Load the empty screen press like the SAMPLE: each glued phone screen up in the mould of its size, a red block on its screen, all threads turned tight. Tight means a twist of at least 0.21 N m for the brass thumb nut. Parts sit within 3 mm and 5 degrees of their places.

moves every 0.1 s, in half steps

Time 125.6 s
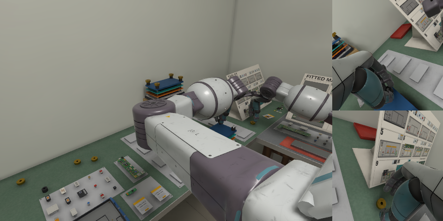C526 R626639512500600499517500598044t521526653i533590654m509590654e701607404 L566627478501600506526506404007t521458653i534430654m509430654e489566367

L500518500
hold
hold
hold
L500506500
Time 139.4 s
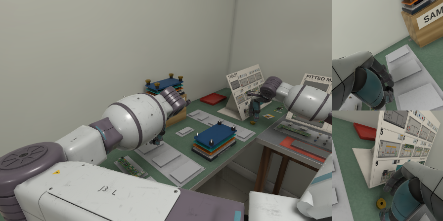C526 R626639512500600500517500598044t521526653i533590654m509590654e701607404 L485624432500600500572500430007t521458652i534429655m508431653e439565316

L602482538500526500500
L602482538499526498500i498510496m500505498
L602484538499526498500
L602484538502524499500
L596490534502522499500
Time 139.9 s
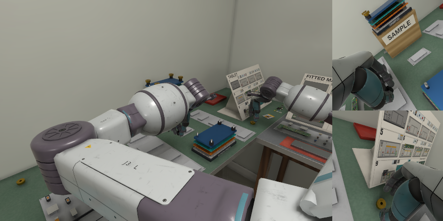C526 R626639512500600500517500598044t521526653i533590654m509590654e701607404 L513619442500600500554500416007t521458652i535430654m509430654e449563332

L585496531502522499500
L565502523500518500500
L541506515500512500500
L520506508501506497500
hold
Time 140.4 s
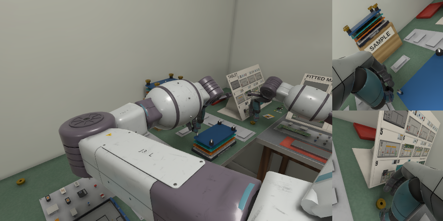C526 R626639512500600500517500598044t521526653i533590654m509590654e701607404 L527619448500600500542500409007t521458652i535430654m509430654e456563341

L502500499
hold
hold
hold
R498510501 L508502503503502501500
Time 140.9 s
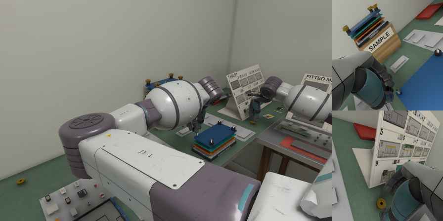C526 R626639512500600500517500598044t521526653i533590654m509590654e701607404 L528620448501600500541500409007t521458652i535430654m509430654e456563341

R498520501 L518506504505502502500
R500530500 L521512505505502502500
R500532500 L515516504
R500530500 L508516503
R500524500 L503516501
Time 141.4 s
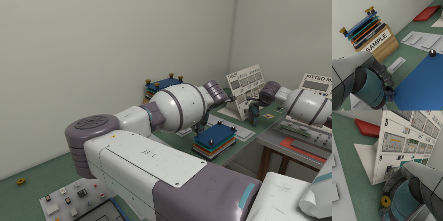C526 R626646512500600499517501598044t521526653i533590654m509590654e701610402 L532623449500600503540503409007t521458652i535430654m509430654e458565343

R500514500 L500518500502500499500
L499522498
L499524498
L498524501
L501516502
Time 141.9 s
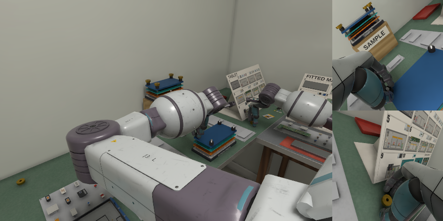C526 R626647512500600500517500598044t521526653i533590654m509590654e700611402 L532628449500600504540504409007t521458652i535430654m509430654e458568342

L500506500
hold
hold
R500502500500498500500t501502500m500499500 Lt502487496i497508497m500504499
Rt501505500i500496500m500496500 L501500502500498500500t501494499i499504499m500502500
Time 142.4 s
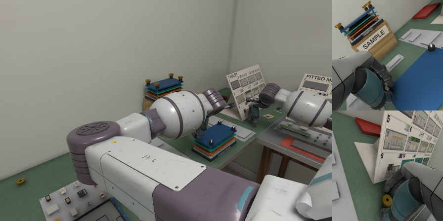C526 R626647512500600500517500599043t521526653i533590654m509590654e701611402 L532629449500600504540504409007t521458652i534429654m509430654e458569342

Rt500508500i500493500m500492500 Lt500501500i501500500m500500499
Rt500510500i500489500m500490500 Li501500500m500500499
Rt500510500i500488500m500489500 L500500500i500499500m500499500
Rt500499500i500499500m500499500 L500498500t500500499m500499500
Rt500505499i500498499m499498499 L500488500t500502500i499498500m500497500
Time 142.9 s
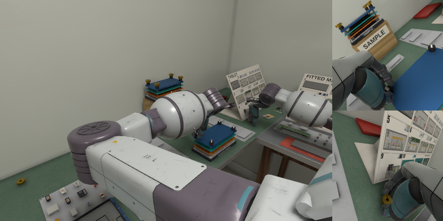C526 R626647512500600500517500599024t521536653i534580655m509580655e701611402 L532629449500600504541504409011t521460653i535428655m509429654e458569342

Rt501512496i499496498m499495497 L500476500t500507500i500493499m500491500
Rt502516495i499493498m499492497 L500460500t500511500i499488499m500487500
R500502500t501514496 L496452500t500511501i499487500m500487501
R500500500t501514496i499492498m500492497 L479464497498498501500t500510501i499489501m500490501
R500498500 L457486495498496501500t500505500
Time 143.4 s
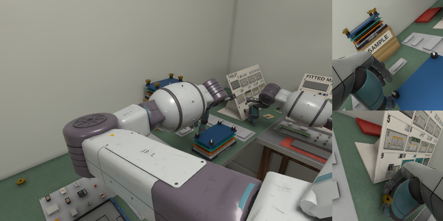C526 R626647512500600500517500599021t522539652i534580654m508579654e701611402 L530620448500600504541504409039t521473653i534413655m509413654e457563342

R500488500500500500500 L428506494500496500500i500497500m500497500
R497476499 L409516492500494500500
R494466496500498500500 L394522489497494499500
R489460488500494500500 L391524488499494498500
R473462469500490500500 L389526489500494500500
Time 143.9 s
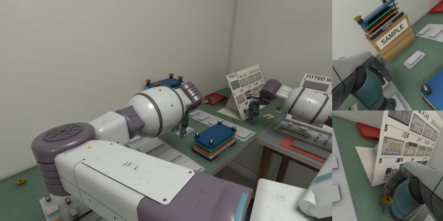C526 R625642511500600500515500599021t522539652i534580654m509579654e701609403 L509623446500600503545503411044t521475653i534410655m509410655e447564329

R456464448500488500500e509488500 L391526488500494500500
R442464435500486500500e507490501 L389524489500494500500
R435462425497484499500e504492503 L387522490500494500500
R433460422497482499500e500494504 L386520488498494501500
R435456421498482501500e497492508 L387516490498494501500
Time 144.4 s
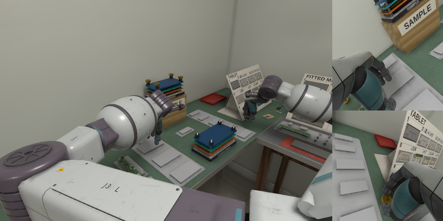C526 R610631494500600501501499600020t522539652i534580654m509579654e703606403 L477630443500600502551502414044t521475653i534410655m509410655e439565315

R436454422498480501500 L389516489500494500500
R435452425498480501500 L387516490500494500500
R432450427497480499500 L386514488500494500500
R430456428497480499500 L386516488500494500500
R434470435498482501500 L387516490500494500500
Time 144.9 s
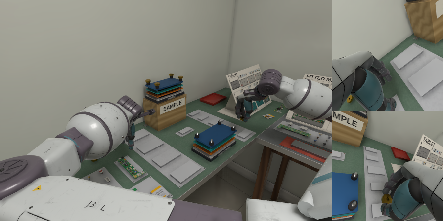C526 R595620475501600501485499599020t522539652i534580654m509579654e699604408 L450634440500600501554501416044t521475653i534410655m509410655e435566305

R443486444498486501500 L387516490500494500500
R460498460498492501500t500514496 L389516489501494502500
R475502477498496501500 L391516488501494502500
R488504490 L402518491500494500500
R496502497 L418518492500494500500
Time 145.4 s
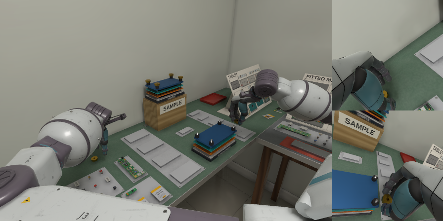C526 R583618464501600500477500597020t521539652i534580654m509579654e694607411 L418638437501600500559500419044t521475653i534410655m509410655e433567301

R500500500498500501500 L444516495
R502500499 L467512497501496502500
L484506499
hold
hold
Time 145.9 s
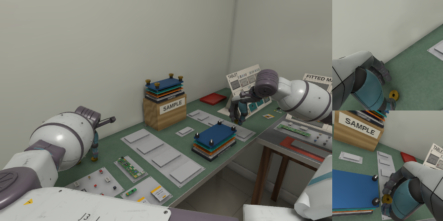C526 R583618464500600500477500597020t521539652i534580654m509579654e694607411 L409641436500600500561500421044t521475653i534410655m509410655e434568301

hold
R492500497
R486502494503500501500
R480504492504498500500
R480506492
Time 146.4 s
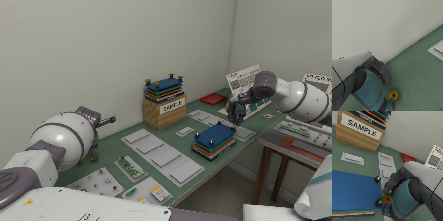C526 R581619463500600501476499597020t521539652i534580654m509579654e692608412 L410641437500600500561500421044t521475653i534410655m509410655e434568301

R487508496503500501500
R495514498
R500512500
R502510499500502500500
R500508500500516500500
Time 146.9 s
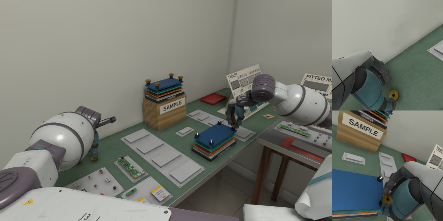C526 R580621463500600502478498598020t521539652i534580654m509579654e691610411 L410641437500600500561500421044t521475653i534410655m509410655e434568301

R497506499500530500500
R497504499500536500500
R497502499500538500500e452524515
R497502499499538498500
R497500499501536497500e454512521
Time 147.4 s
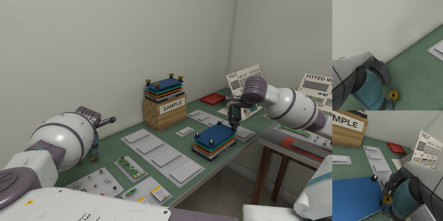C526 R579622463500600502508498600020t521539652i534579654m509579654e681616414 L410641437500600500561500421044t521475653i534410655m509410655e434568301

R497498499501524497500
hold
hold
hold
R501500502498500501500t501510498i499495499m500493498e507488505 L501510497
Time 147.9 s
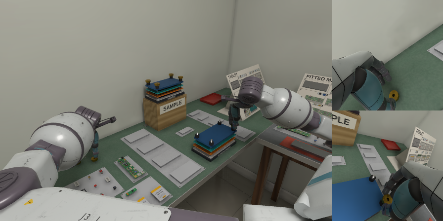C526 R579622463501600502518498598021t520539652i534579654m509580654e677617416 L410641437500600500562500421044t521475653i534410655m509410655e434568301

R499500503t500504499i500498499m500498499e511480508 L502520495
R500502504496500502500t500500499i500501500m500501500e512478510 L501532493
R500502504t500500499e512478510 L500534496
R503502510i500502500m500501500e512476510 L501534497498500501500
R500500518t501500500i500502500m500502500e511472512 L500522500
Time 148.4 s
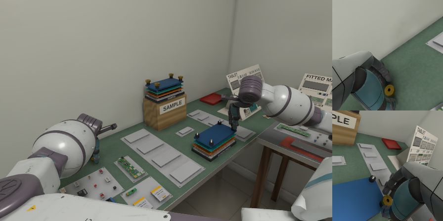C526 R579622464500600500518500598027t519533652i534581654m509581654e680611418 L410649435500600500562500421044t521475653i534410655m509410655e434571301

R488502526e498474519 L500512500
R477502534500500500500e481486521
R485502546t502509499
R502502553t501512498
R526502543t498514498
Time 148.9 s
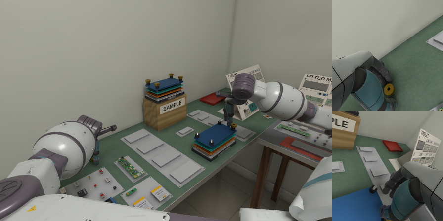C526 R576623474500600500518500598026t524535653i534582654m509582654e677608422 L409650435500600500562500421045t521475653i534410655m509410654e434572301

R541502524t496510498
R544500498t498502499 Lt501499501
R536498477t500495501i500501500
R516500461t501493501m500501500
R497502454t501494501
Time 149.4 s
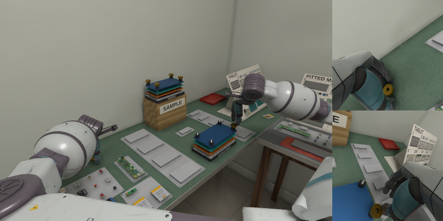C526 R585623471500600501518499598022t520540651i534582654m509583654e688603418 L410650435499600500561500421044t521474654i534410655m509410654e434572301

R474502462t502492502
R458502474t503490503e458522514 Lt500500499
R453500499t508491502
R458502523t510498501
R477502543t508503500
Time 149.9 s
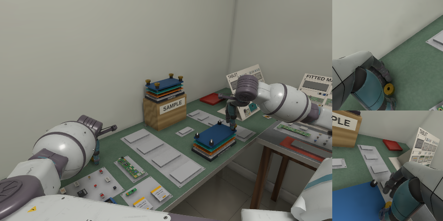C526 R577623467500600500518500598038t521525654i534583654m509583654e679608421 L410650435500600500562500421044t522474653i534410655m509410654e434572301

R500502549t505507500
R525500541t501506499
R539500525t498506499 Lt500500501
R542500499t495504499
R537502475t492501500
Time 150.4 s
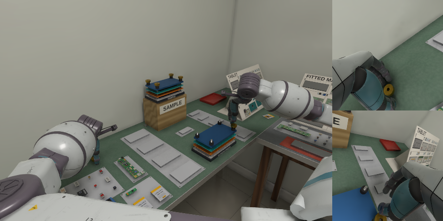C526 R583623475500600500518500598024t528539652i534583654m509583654e684605420 L410650435500600500561500421044t521474654i534410655m509410654e434572301

R520502459t491497500e531486486
R500502451t492493501
R475502459t496489502
R458504474t500488502
R453502499t505491502
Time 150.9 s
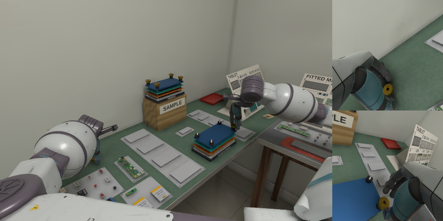C526 R581623466500600500518500598031t513531653i534583654m509583654e684606419 L410650435499600500561500421044t521475654i534410655m509410654e434572301

R458502523t508497501
R479502542t508502501
R501502551t506507500 Lt500500499
R523500542t503510499
R539500525t499512498 Lt499499499
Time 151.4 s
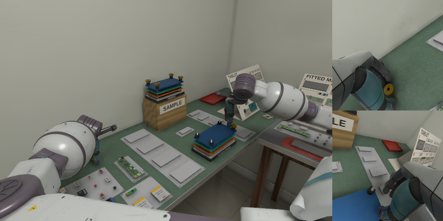C526 R578623475500600500518500598032t529530654i534583654m509583654e679607421 L409650435500600499562500421045t522475653i534410655m509410654e434572301

R545500500t495509498e552470487
R540502477t492504499
R520502461t492499500
R498502452t494495501
R475502459t496492502 Lt500500501
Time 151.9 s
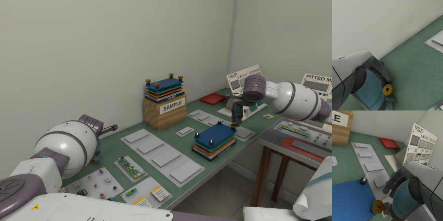C526 R585623468500600501518499598021t517542651i534583654m509583654e688603418 L410650435499600500561500421044t521474653i534410655m509410654e434572301

R458502474t500489503
R453502499t505490502
R458502523t510495501 L498502501
R477502543t510502500
R499502552t508508500
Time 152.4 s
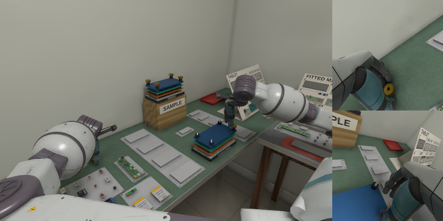C526 R576624471500600500518500598039t523524654i534583654m509583654e678608421 L409650435500600500562500421045t521475654i534410655m509410654e434572301

R524500544t504510499
R539500525t499511499e541472493
R544500498t496508499 Lt501499499
R537500477t493503499
R520502459t493499500 Lt501499499
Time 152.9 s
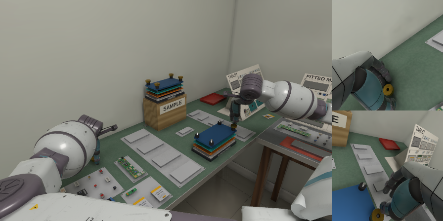C526 R585623473500600500519500598021t524542652i534583654m509583654e687603419 L410650435500600499561500421044t521474653i534410655m509410654e434572301

R498502452t494494501
R473502451t496490502
R459504458t500487502 Lt500501501
R465502475t505489502
Rt506494501
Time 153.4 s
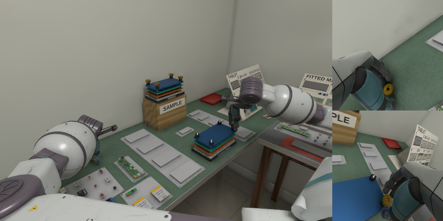C526 R579624463500600501518499598032t519531653i534583654m509583654e683607419 L410650435500600500562500421045t522475653i534410655m509410654e434572301

Rt503500500
Rt502502500
Rt501503500 Lt500499500
hold
R499500503 Lt500496500i500503500m500504500
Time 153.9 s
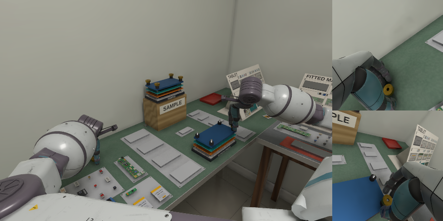C526 R579624463500600500518500598030t521532653i534583654m509583654e682607419 L410650435500600500561500421044t522474654i534410655m509410654e434572301

R503502510 Lt500492500i500507500m500507500
R497502520 Lt500489500i500510500m500510500
R481502530 Lt500488500i500511500m500510500
R478502540t501504499 Lt500499500i500501500m500501500
R489504550t502509499e488494511 L499504503t500495498i500502499m500502499
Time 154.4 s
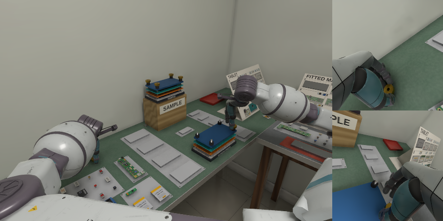C526 R576624470500600500518500598039t522524654i534583654m509583654e679608421 L410650435500600500562500421024t522464654i534420655m509420655e434572301

R514504549t501512498e513482504 Lt501488496i499505498m500504498
R535500543t498514498e534474496 Lt501483495i499508498m500507497
R539496528t495510498
R524486512 Lt502485496i499508498m499507498
R505474502t499497501
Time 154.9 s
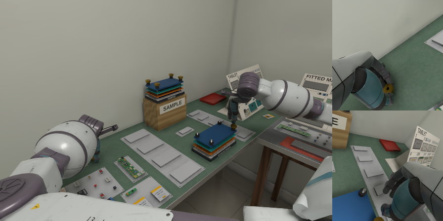C526 R583622477500600500518500598025t521538652i534583654m509583654e684603421 L410650435499600500561500421019t521461652i534421654m508422654e434572302

R496462502500498500500t500495501 L497500499i498509498
R501462511500492500500 L497494499
R509474527500486500500 L500484500
R520490548500478500500 L504472500
R527506567500470500500 L512464501500502500500
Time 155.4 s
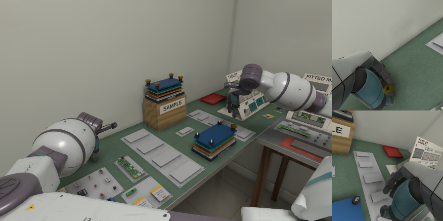C526 R584616484501600500505500600030t521533653i534583654m509583654e686599422 L410646435500600500561500421019t521461652i534421655m508423654e434571301

R532512580501466502500 L527466500500504500500
R532512585501466502500 L551472499500506500500
R532506585501466502500 L574478496500508500500
R531502583501464502500 L592478496500508500500
R531498583502464504500 L604478497499510498500
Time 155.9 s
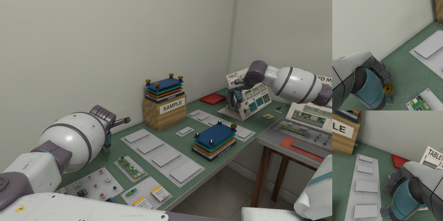C526 R592617506501600499473501596030t521533653i534583654m509583654e694590421 L428639435499600500556501417019t521461652i533421655m508423654e432568298

R531498583502464504500 L606480498497510499500
R528500578501468502500 L606480498497510499500
R524504566501472502500 L606480498499508498500
R519510551501480502500 L606480498499508498500
R513510534503486501500 L607480495499510498500
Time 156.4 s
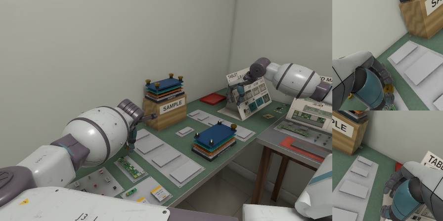C526 R598618522500600499451501587030t521533653i534583654m509583654e692588423 L453634434499600500550500413019t521461652i533421655m508423654e433566300

R507508519 L607478495498510501500
L606476496498510501500
R500500500500500500500 L606476496499510498500
R500500500 L606476496499508498500
L606476496499508498500
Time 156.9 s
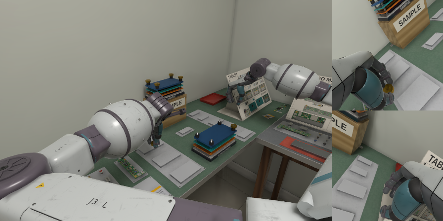C526 R599619524500600500449500586030t521533653i534583654m509583654e692589423 L484628433499600500542500409019t521461652i533421655m508423654e436565307

L606476498497510499500
L606476498498510501500
L605476499500510500500e523486551
L604478497500510500500
L606478498499510498500
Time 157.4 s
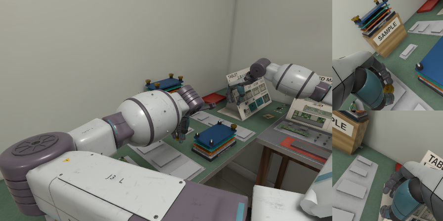C526 R599619525500600500449500586030t521533653i534583654m509583654e692589423 L512621432499600500534500406019t521461652i533421655m508423654e441563320

L606480498499512498500t501486496i499510497m501506498
L607484500500512500500
L598492500498510501500
R500500500 L587500499497508499500
L564506499500506500500
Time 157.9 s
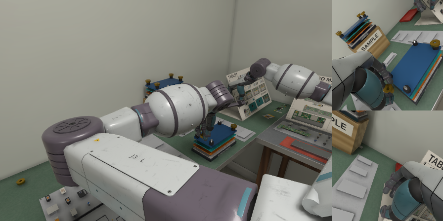C526 R599619525500600500449500586030t521533653i534583654m509583654e692589423 L538619432499600499525499403019t521461652i534421655m509422654e451562335

L542510499502504499500
L522508500
hold
hold
hold
L505500502502500499500
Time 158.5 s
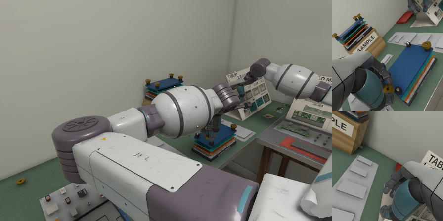C526 R599619525500600500449500586030t521533653i534583654m509583654e692589423 L542620432499600500524500403019t521461652i534421655m509422654e454563338

L511502504504500498500t503486497
L515504504506500499500
L516506505508500498500
L511510504
L503514501
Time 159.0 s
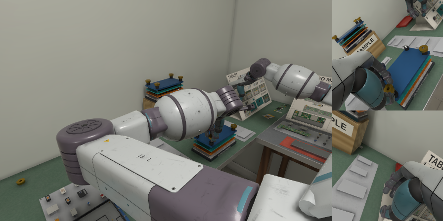C526 R599619525500600500449500586030t521533653i534583654m509583654e692589423 L545622433501600504524504403019t522461653i534421655m509423654e455566339

L500512500
L498510501501502502500
L498506501501516502500
L497506499500530500500
L497504499502536499500
